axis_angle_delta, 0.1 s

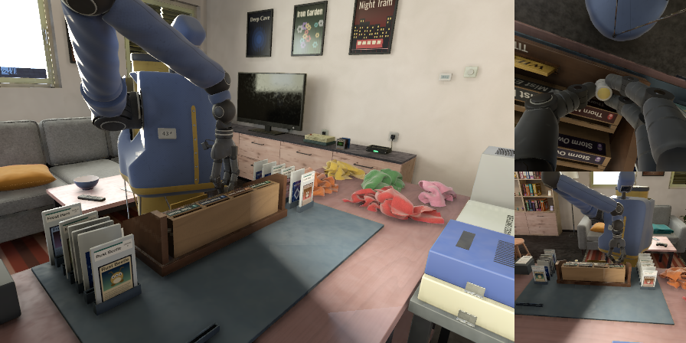R 379 102 78, 0 1 -100, -63 77 1, 9, tips 0 -16 175, 15 16 177, -15 16 178. Base. Camera 1341 -219 436, -87 40 -28, 41 91 4

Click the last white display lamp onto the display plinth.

position: 0.0 0.1 -0.6; rotation: 0.93 0.37 0.04 0.3; gripper: 0.0; thumb: 0.0 3.0 -1.6; index: 0.0 -2.7 -1.3; middle: 0.0 -2.8 -1.3
base: 0.0 0.0 0.0
